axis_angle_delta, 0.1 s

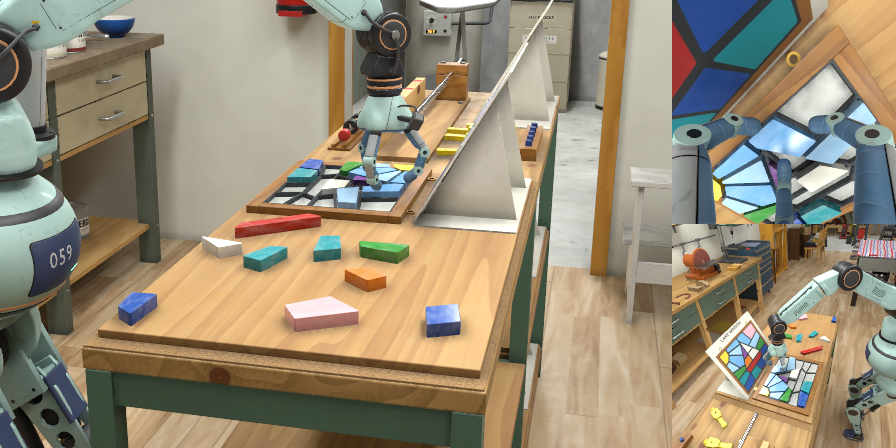R 514 336 54, 4 -1 -100, -96 -28 -4, 60, tips 0 -36 138, 33 20 141, -33 20 141. Base. Camera 855 -1368 519, -23 93 -30, 97 25 0

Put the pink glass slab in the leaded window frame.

position: 0.0 -4.6 0.1; rotation: 0.08 0.01 -1.00 6.5; gripper: 6.8; thumb: 0.0 -0.6 0.6; index: 0.3 0.2 0.4; middle: -0.3 0.2 0.5
